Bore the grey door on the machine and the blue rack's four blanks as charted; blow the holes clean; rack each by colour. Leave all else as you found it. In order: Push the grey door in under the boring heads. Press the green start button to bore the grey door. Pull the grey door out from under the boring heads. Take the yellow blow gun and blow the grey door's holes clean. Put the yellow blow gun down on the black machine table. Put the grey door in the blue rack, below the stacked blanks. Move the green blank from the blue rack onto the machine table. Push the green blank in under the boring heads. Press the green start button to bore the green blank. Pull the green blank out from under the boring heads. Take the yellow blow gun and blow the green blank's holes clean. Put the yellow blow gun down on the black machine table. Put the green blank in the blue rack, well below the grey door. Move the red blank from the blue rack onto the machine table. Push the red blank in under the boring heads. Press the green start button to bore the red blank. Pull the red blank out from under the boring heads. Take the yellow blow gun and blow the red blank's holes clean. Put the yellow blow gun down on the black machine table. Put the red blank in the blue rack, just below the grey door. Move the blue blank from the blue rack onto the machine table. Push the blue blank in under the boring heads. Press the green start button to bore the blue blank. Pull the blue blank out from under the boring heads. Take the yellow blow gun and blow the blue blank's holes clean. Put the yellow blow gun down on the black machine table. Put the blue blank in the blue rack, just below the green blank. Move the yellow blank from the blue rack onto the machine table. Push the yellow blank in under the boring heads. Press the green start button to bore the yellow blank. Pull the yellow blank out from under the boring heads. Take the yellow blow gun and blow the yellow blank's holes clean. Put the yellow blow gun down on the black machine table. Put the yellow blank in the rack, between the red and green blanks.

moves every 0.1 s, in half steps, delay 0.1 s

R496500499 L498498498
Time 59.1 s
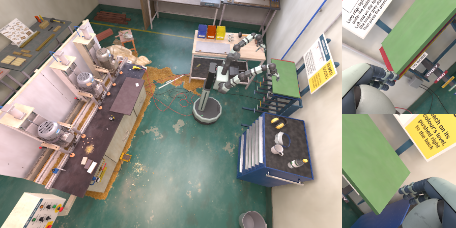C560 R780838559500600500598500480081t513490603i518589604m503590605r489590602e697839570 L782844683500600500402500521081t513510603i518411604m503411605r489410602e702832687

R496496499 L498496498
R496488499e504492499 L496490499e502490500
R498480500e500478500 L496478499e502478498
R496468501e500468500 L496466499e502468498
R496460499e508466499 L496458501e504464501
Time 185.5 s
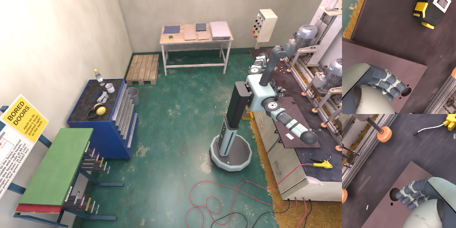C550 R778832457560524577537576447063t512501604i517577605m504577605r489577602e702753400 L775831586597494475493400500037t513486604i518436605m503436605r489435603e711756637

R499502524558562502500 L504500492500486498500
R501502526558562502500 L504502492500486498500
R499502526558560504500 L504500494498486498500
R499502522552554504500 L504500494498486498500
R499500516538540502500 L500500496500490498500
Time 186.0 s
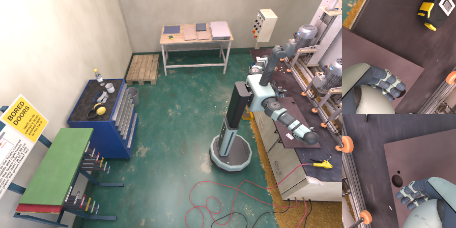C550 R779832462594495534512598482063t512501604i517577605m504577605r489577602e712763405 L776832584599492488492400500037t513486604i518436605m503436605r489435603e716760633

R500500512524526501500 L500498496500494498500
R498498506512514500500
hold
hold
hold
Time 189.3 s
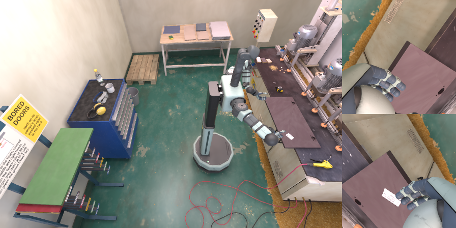C550 R718832457600492503508600499063t512501604i517577605m504577605r489577602e651767408 L724832578599491486491400500037t513486604i518436605m503436605r489435603e670761629

hold
R496502504t500504500i500496500m500497500r500497500 L496502496
R495510516t500508500i500493500m500493500r500494500 L493510484
R497524532500498500500t500511500i500490500m500491500r500491500 L491522464500502500500
R500540554500496500500t500506500i500495500m500495500r500495500 L490538442500504500500
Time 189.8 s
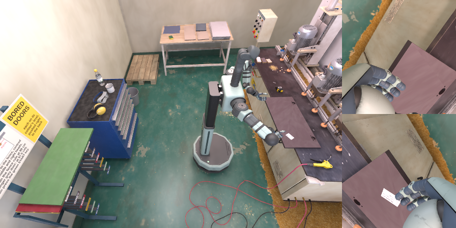C550 R718833459600492503508600499056t512505604i517573605m504574605r489574602e652768409 L724833576599491486491400501037t513486604i518436605m503436605r489435603e671763628

R501552570500494500500t500505500i500495500m500495500r500495500 L489548423502504500500
R499558578500492502500t500501500i500499500m500500501r500496500 L487554415500504502500
R497560580500494502500t501515498i500491499m500496500 L484556411500506502500
R497560582500494500500t500501500i500498500m500498500 L482556411
R499556580500494500500t501508499i500495499m500496499r500499500 L486554413500504500500
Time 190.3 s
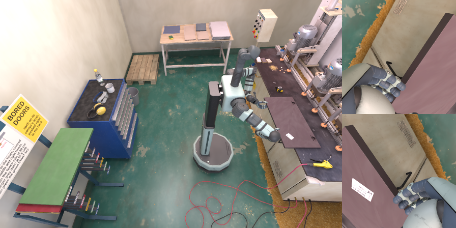C550 R718847477599493509507600499039t512515604i517565605m504568605r489566602e665781425 L722846556598492482492400501037t513486604i518436605m503436605r489435603e681777609

R507550568500494500500t500495501i500503500m500499500 L495548426500506500500
R518540551 L508536444
R533522527500498502500i500503501 L527522467502502502500
R546510512 L543512484
R556504500 L554504496
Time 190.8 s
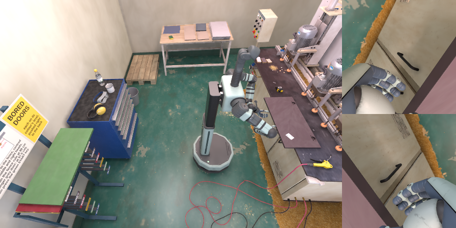C550 R723859493599493513507600500037t513515604i517565605m504565605r489565602e669792438 L724858538597493478493400500037t513486604i518436605m503436605r489435603e681790598

R556500496 L556500498
R554498496 L556498500
R550498498 L550498498
R542498500500498498500 L540500500500500498500
R532498499500500494500 L532500499498500496500
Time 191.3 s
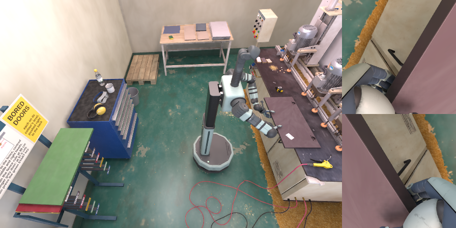C550 R737860493599493513507600500038t513514604i517565605m504565605r489565602e669792439 L738858537597493478493400500037t513486604i518436605m503436605r489435603e679792599

R524500499498500492500 L524500499498500492500
R514502499498500490500 L516500499500500488500
R508502498500500490500 L508500498500500490500
R508504498500500492500 L506500500500500494500
hold
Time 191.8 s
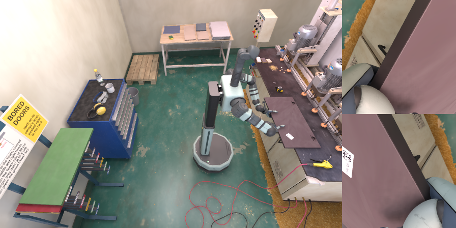C550 R744859493598487513513599499039t513513604i517565605m504565605r489565602e670793443 L745858536597486478485401500038t513486604i518436605m503436605r489435603e680793595

hold
Lt500500501
Rt500502500
Rt500501500i500497500m500498500r500497500 Li500503500m500503500r500503500
Ri500495500m500495500r500495500 L502502500i500505500m500505500r500506500
Ri500494500r500495500 Lt500499500i500506500m500505500
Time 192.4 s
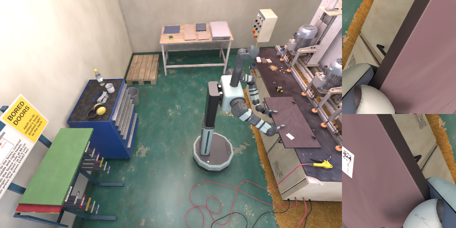C550 R744860493598487513514599499039t512513604i517564605m504565605r489565602e671793443 L746858536597485478485401500038t512487605i518436605m503436605r489435603e680794595

Ri500494500m500495500r500495500 Li500506500m500505500r500506500
Ri500494500m500495500r500495500 Li500506500m500505500r500506500
Rt500501500i500494500m500495500r500495500 Li500506500m500505500r500506500
Ri500498500m500495500r500495500 Li500506500m500505500r500506499
Ri500500499m500495500r500495500 Li500506500m500505500r500506499
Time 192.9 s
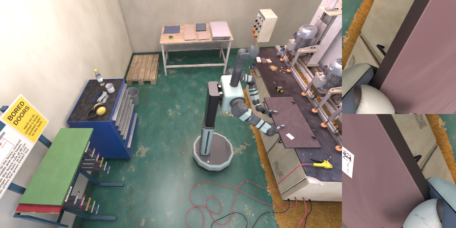C550 R744860493598487513514599499031t512512604i517556606m504557605r489557602e671793443 L746858536597485478485401500030t512487605i518445606m503444605r489445603e680794595

Rt501514498i500491497m500497499r500494500 Li500501500m500505500r500506500
Rt503531492i499481494m500493497r501495498 L502500500498500498500t501493499i500505498m500501499r500505500
Rt505542482i499474489m500488494r501492497 Lt502475494i499514495m500505497r501503499
Rt504532485i499474488m500487494r501490496 Lt504461485i499523490m501510495r501507497
Rt503528486r501491497 Lt505462481i499527486m501513494r501509496
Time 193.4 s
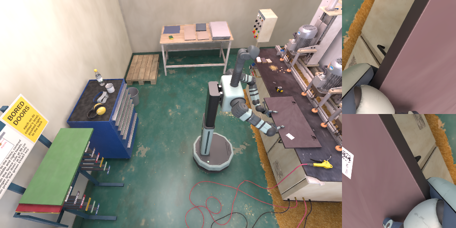C550 R745860493598488513513599498013t513527602i517552605m503553604r490553602e671793443 L746859536597486478485401500018t513480604i518449605m503449605r489450603e680794595

R502496500502500490500i499475487 L502494500498500494500t504468484
R502492500503500486500 L502490500498502490500t504466483i499529485m500515494
R502482498501500484500 L502480500498502488500
R500464500501500484500 L500462500496500488500t504466482
R498440502505500484500 L498438500
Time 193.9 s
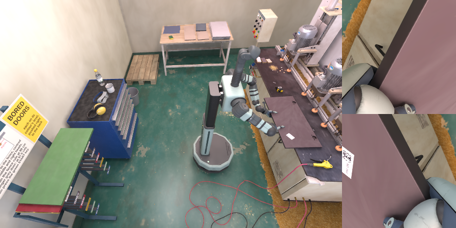C550 R745860493598485513516599497012t513528602i517553605m503553604r490553602e671793444 L746859536596483478482402499012t513473603i518449606m502449605r489450602e680794594

R494422504505500486500 L496422502496500490500
R494406506t502525488 L494408504
R496402506 L496404506t504468482i498531483m503517491r502511495
R498408506 L500408506496502494500
R498424506 L500424504e503464524
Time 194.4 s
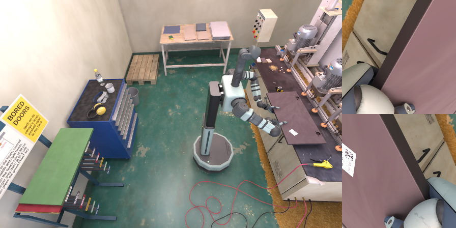C550 R745841493597482513519598497012t513529602i517554605m503554605r490554603e672784436 L746839537596480478480402500012t513473603i518448606m504448606r489449603e683783602

R498442504 L502444504e504474512
R498460502 L500462502
R496480502502500492500
R498488502
L498492500
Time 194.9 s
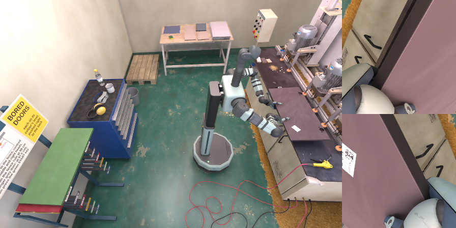C550 R745829494597482512519598497012t513530602i517555605m503555605r490554603e672779432 L746827538595481477480402500012t514473603i518449606m509448606r490449602e682777608

Rt501524488m501486494r500489495 Lt503468483m496518490r501510495
B499499502
B497494508
Lm503516492r501509496 B493486517
B489477528
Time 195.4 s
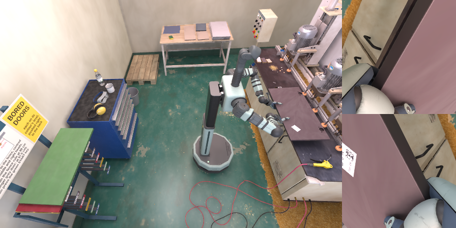C550 R745829495597482513519598497012t513530602i517555605m503554605r489553602e672779432 L746828539596481478480402499012t513473603i517448606m500449605r490450602e681777608

B485469538
B481462547
B478457555
Rt501523488m502486493r502490496 B476450563
Lt503469484m505517492r501509496 B475446568
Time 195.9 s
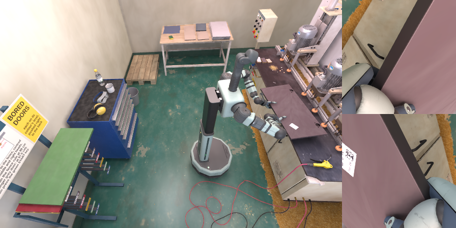C550 R738829500594482528519598500012t513530602i517555605m502554605r489553602e676779427 L732827544598480493480402496012t513473603i517448606m499449605r490449602e658777602

B473441573
B472439577
B472438577
Rt500523489i499472486 B472437578
B472437578
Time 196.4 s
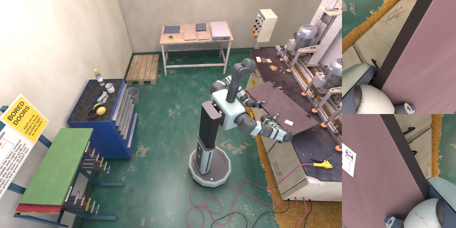C550 R725829508583481553518598506012t513530602i517555605m505555604r490554602e686779420 L707827548596480520482402491012t513473603i518448606m508448606r490449602e620777584

R500492498506500494500 Lm496518490 B473441574
B475445569
B477449564
B478453559
Lm502516492 B480460551
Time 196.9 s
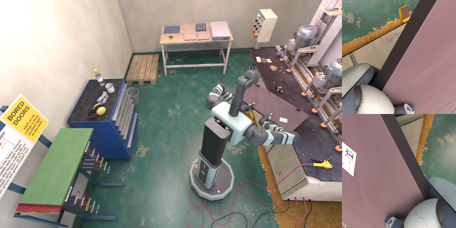C550 R711829511565482574515598511013t513530602i518555605m505555604r490554602e697779416 L683827545587480546485402486012t513474603i517449606m502449605r490450602e589777556

B483467542
B487475532
Rt501522490 B491482522
B496491511
B499498505
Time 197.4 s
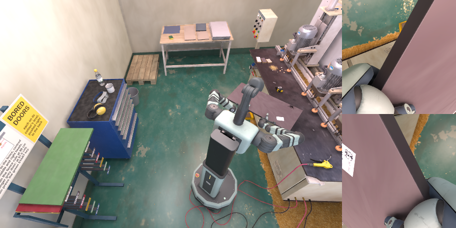C550 R703829511554481582514598513013t513530602i518555605m505555604r490554602e703779416 L670827540579480558487402484012t513473603i517449606m500449605r490450602e576777537

Lt502469484m504517491 B500501504
B499502509
B498502515
B497502520
B496502525
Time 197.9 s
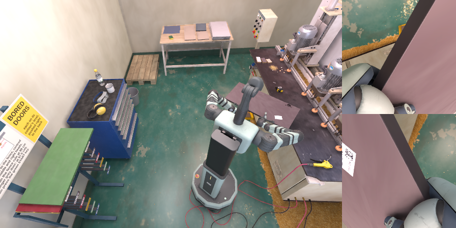C550 R700829515551482584513598514013t513530602i518555605m505555604r490554602e703779419 L666828544577481561488402484012t513474603i518449606m507449605r490450602e571777537

B495503530
B495504534
B494505538
B494505543
R496490498 B493505548
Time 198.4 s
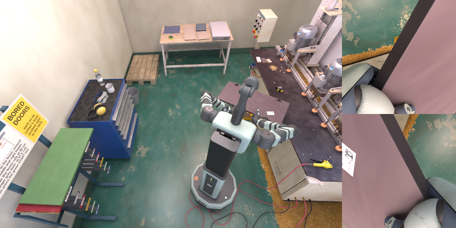C550 R686829526542481589512598515013t513530602i518555605m505555604r490554602e699779432 L650827550570481568489402483012t513474603i518449606m508449605r490450602e554777533

Rt501521491i498471486r501489495 B493506552
Lt503469485i498531483m497518490 B492506555
B491507559
B490507564
Li498531482m503516492 B490507567
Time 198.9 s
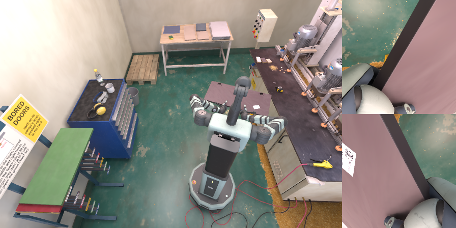C550 R655829544522482596508598517013t513530602i518555605m505555604r490554602e688779454 L614827560554481582493402481012t513474603i518449606m501449605r490450602e526777524

B490507569
B490508573
B489509574
B489509576
B488509579
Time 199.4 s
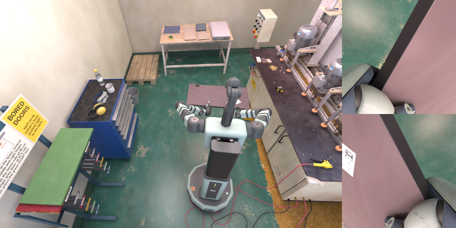C550 R612829556495482598503598519013t513530602i518555605m505555604r490554602e668779479 L568827561530480593499402480012t513474603i518449606m502449605r490450602e493777503

B488508582
B488509583
B487509584
L500492496 B487509583
Rt502521490r500490496 Lt502470485m502517491 B488509584
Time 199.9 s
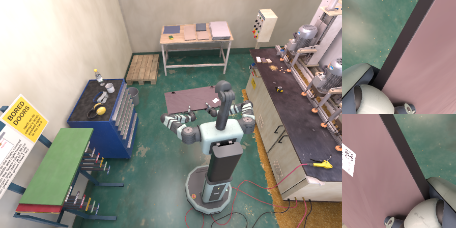C550 R560829556465482592497598519013t513530602i518555605m505555604r490554602e637779499 L517827547500480598505402480012t513474603i518449606m502449605r490450602e464777468

B488509585
B487509586
B487509585
B487509586
B487509585
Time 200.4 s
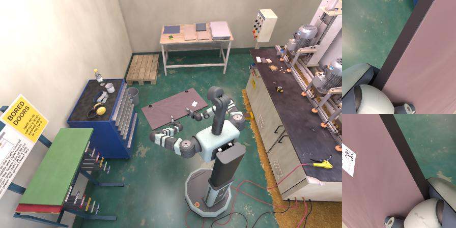C550 R509829538438482576492598517013t513530602i518555605m505555604r489554602e601779509 L471828516468481593511402483012t513474603i518449606m502449605r490450602e446777424

B488509582
B488509580
B489509578
B489509578
B489508575
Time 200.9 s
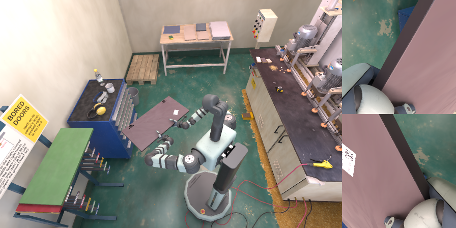C550 R467829506417482553487598514013t513530602i518555605m505555604r489554602e563779507 L438828473441480578516402488012t513474603i518449606m501449605r490450602e443777379

B489508573
B489507570
B490507568
B491507563
B492507559
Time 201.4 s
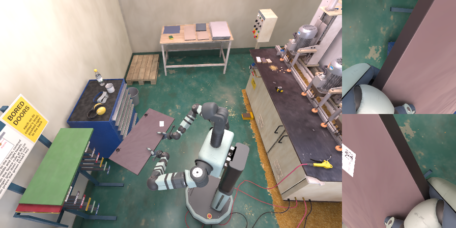C550 R441829469406482528484598510013t513530602i518555605m505555604r489554602e533779496 L422828429422480559519402492012t513474603i518449606m501449605r490450602e453777340

B492506556
B492506553
B493506549
Li498532482m503518491 B494505544
B494504538
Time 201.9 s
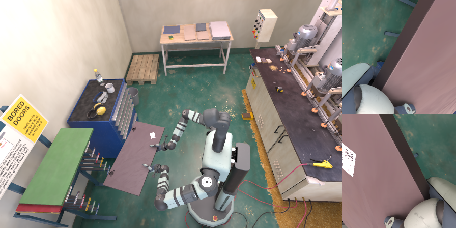C550 R428829436402482508482598506013t513530602i517555605m505555604r489554602e512779482 L418828394411481541520402496012t513474603i518449606m501449605r490450602e466777312

B495504534
B496503529
B496503525
B497503520
B498502515
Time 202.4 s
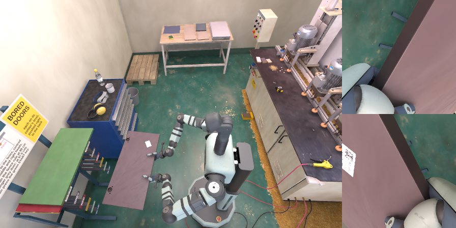C550 R424829416402482496481598504013t513530602i517555605m505555604r489554602e501779472 L419828373407481530520402499012t513474603i518449606m501449605r490450602e477777298

B499501510
B499500505
hold
hold
hold
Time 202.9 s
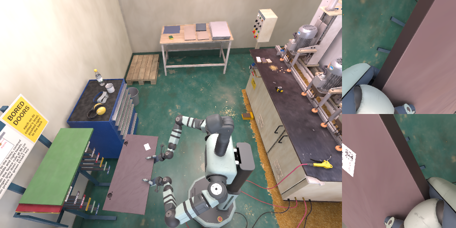C550 R423829410402482492481598503013t513530602i517555605m505555604r489554602e499779469 L420828367406481527520402499012t513474603i518449606m501449605r490450602e481777294

hold
Rt503521491i499470485m499485493r502489495
hold
Lt501470485i498532481m503519490r500508496
Rt503521490r501491496
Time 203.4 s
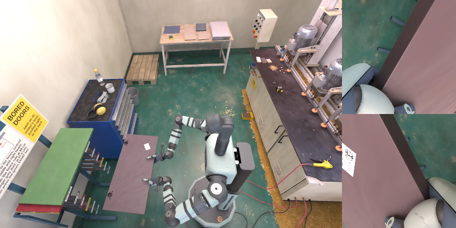C550 R423829411402482492481598503013t513530602i517555605m504555604r490554601e499779470 L420828367406481527520402499012t513474603i518449606m501449605r490450602e481777294

hold
R506492500500500500500 L506492498500500500500m500517491
B501500500
B505500500
Lt502470485m504519489r501507497 B511500501
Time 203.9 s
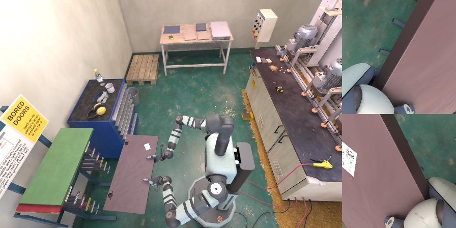C550 R424829411401485492484599504012t513530602i517555605m503555604r491554601e500780470 L420828367405484527517402501012t512474603i518449606m500449605r489450601e481778293

B517501501
B522501501
Lm502518491 B526501501
B531500502
B535501502
